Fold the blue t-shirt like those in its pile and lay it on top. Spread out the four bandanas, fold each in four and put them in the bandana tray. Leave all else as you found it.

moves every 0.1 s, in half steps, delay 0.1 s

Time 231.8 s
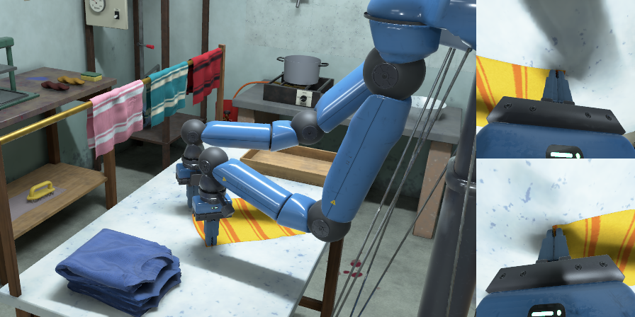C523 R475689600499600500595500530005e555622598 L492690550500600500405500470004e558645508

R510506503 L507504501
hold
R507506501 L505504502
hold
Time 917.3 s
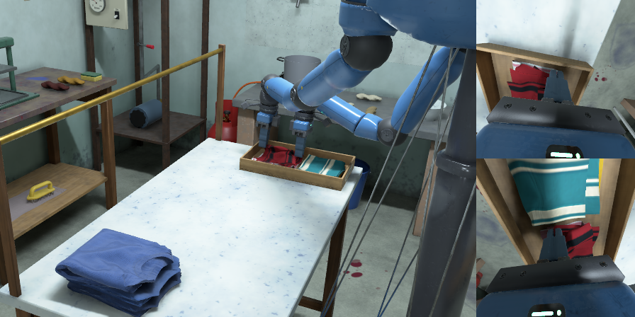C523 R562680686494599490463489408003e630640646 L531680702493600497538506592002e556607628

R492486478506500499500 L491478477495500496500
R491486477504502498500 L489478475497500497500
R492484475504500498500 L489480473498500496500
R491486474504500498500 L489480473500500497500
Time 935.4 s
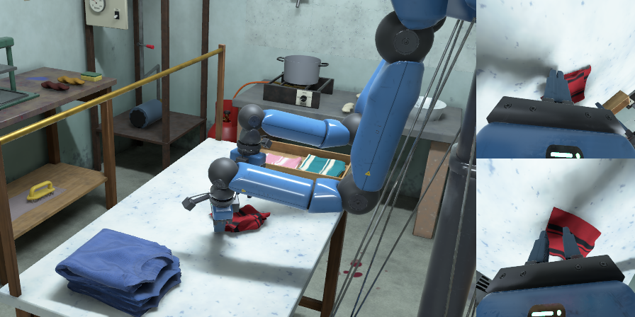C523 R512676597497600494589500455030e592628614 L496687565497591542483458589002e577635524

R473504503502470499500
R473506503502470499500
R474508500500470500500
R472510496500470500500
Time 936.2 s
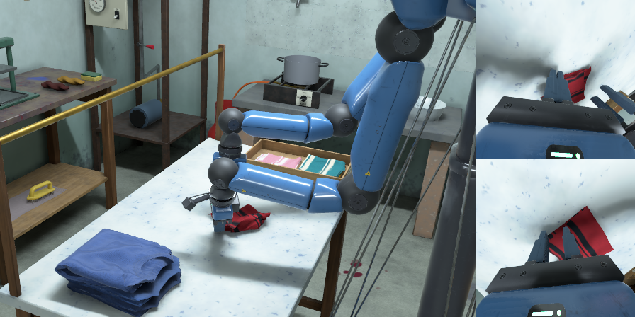C523 R500680597500600494600500501030e579621613 L496687565497591542483458589002e577635524

R482506494500482500500
R488504497500488500500
R495502498501494502500
hold
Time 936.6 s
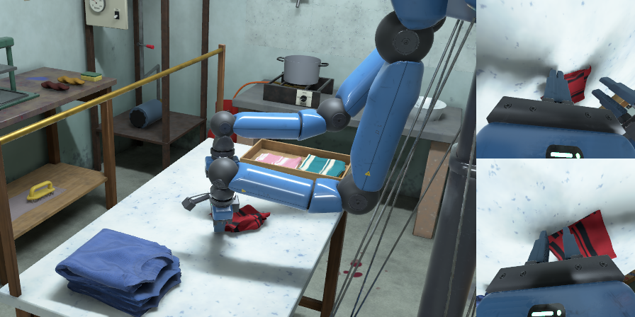C523 R496682595502600495599499516030e574616612 L496687564497591542483458589002e577635524

R503500501500500500500
R500498500
hold
R500500500500500500497
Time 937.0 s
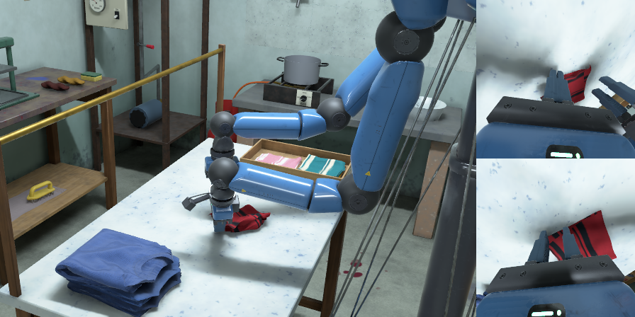C523 R496682595501600495599500517030e574617612 L496687564497591542483458589002e577635524

R501498497498498501500
R501498491497494499500
R502498484497492499497
R502496480496490500492
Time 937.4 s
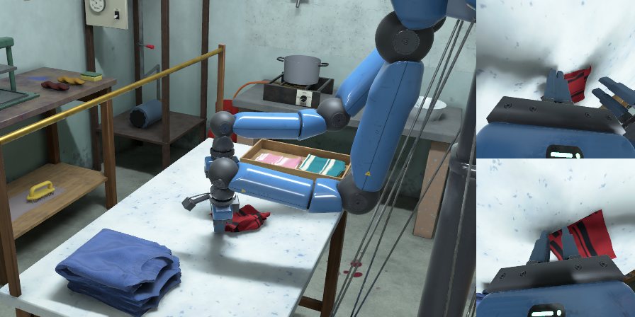C523 R496682594502600494598500520024e574616611 L496687565497591542483458589002e577635524

R503496477493490499500
R502496475495490498496
R504498474495490498500
R504498474496492500496
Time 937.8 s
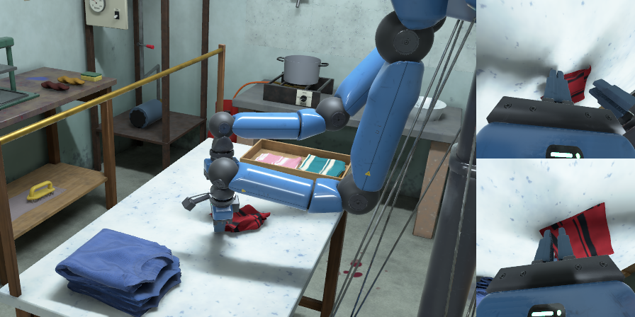C523 R496681589503599490597500526015e573616610 L496687564497591542483458589002e577635524

R502498475
R501502476500498500500
R501508476
R502512475500500500497
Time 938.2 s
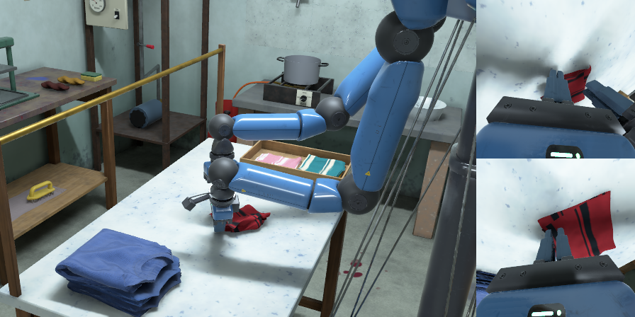C523 R497681584504599489595500530011e572615608 L496687565497591542483458589002e577635524

R501516482
R501520491
R500520496
R501518497
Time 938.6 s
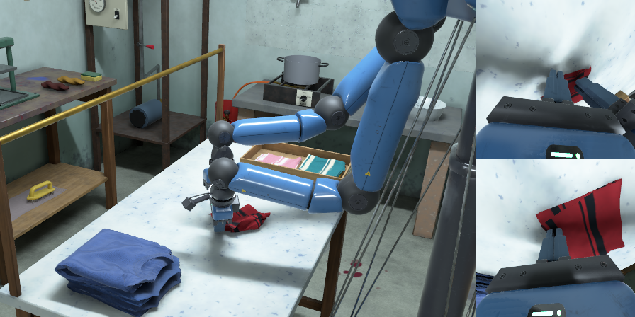C523 R497685580504599489595500530005e571614606 L496687564497591542483458589002e577635524

R502514499
R503512501
R500506500
hold
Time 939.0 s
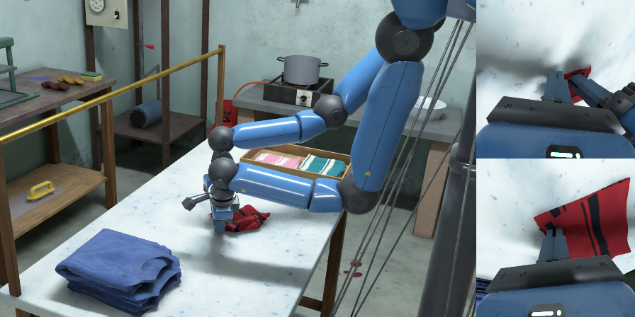C523 R497689579504599489595500530005e571613606 L496687564497591542483458589002e577635524

hold
R500502500
R501504502
hold
R500504504
R499504509
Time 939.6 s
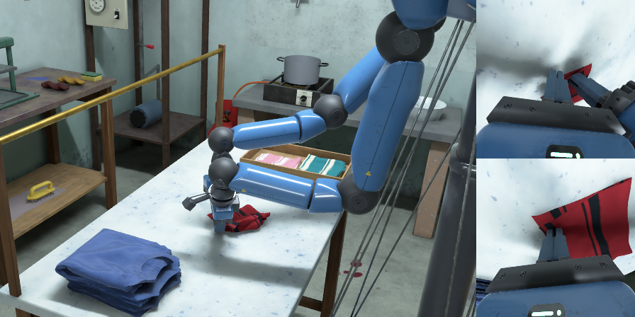C523 R497689580503599489595500530005e571613606 L496687564497591542483458589002e577635524

R501504513
R502504514
R500504515
R500504515
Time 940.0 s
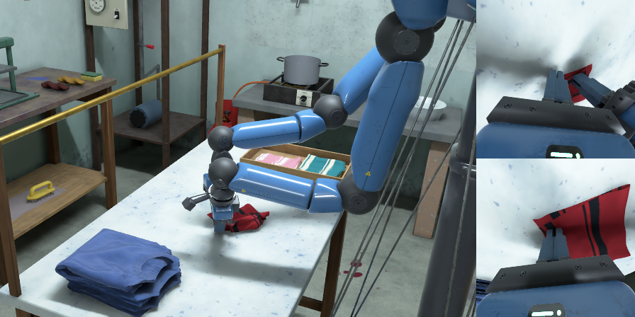C523 R497689582503599489595500530005e571613607 L496687564497591542483458589002e577635524

R501504517
R502504514
R500502511
hold
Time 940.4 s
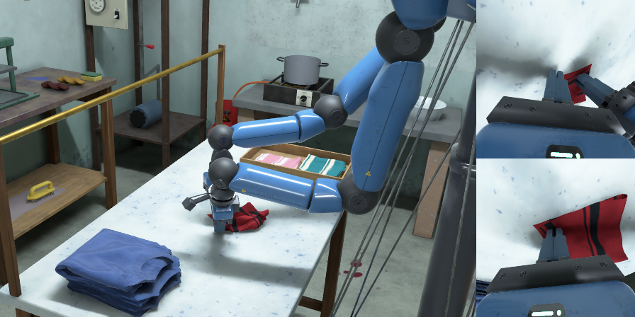C523 R497689584503599489595500530005e571614608 L496687564497591542483458589002e577635524

hold
hold
hold
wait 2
R501494502
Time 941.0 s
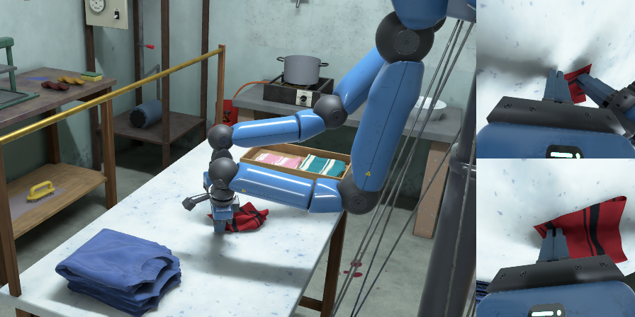C523 R497689585503599489595500530005e571614608 L496687564497591542483458589002e577635524

R501484502500500500504
R501476502
R502474504500504500505
R508474508500512500500
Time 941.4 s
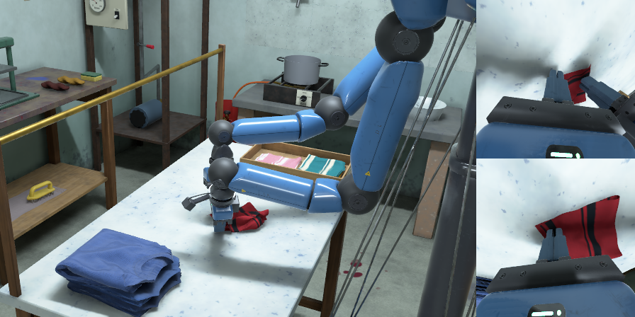C523 R497685585503599489595500530006e572615609 L496687565497591542483458589002e577635524

R510474509502520499504
R513476510502526499500
R515480511503532501503
R517484510504534500500
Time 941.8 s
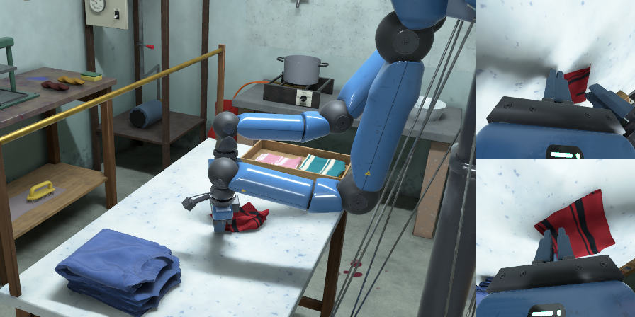C523 R499680587501599489599500513017e576618610 L496687564497591542483458589002e577635524

R518488507504534498503
R517492504502532499500
R517496499502528499500
R519498498502528499500
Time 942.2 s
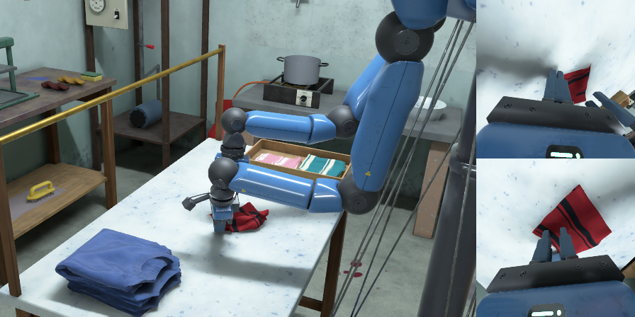C523 R504677589499600492599500485020e582622611 L496687564497591542483458589002e577635524

R521496498500528500504
R524496496500526500500
R525498494502526499500
R527498493502528499500
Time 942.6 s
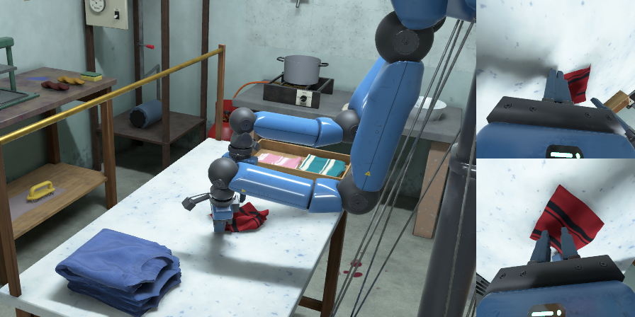C523 R508677588497600492594500467024e587625611 L496687565497591542483458589002e577635524

R525498494500528500504
R527498493500528500500
R527498491500526500500
R527500491501526497500
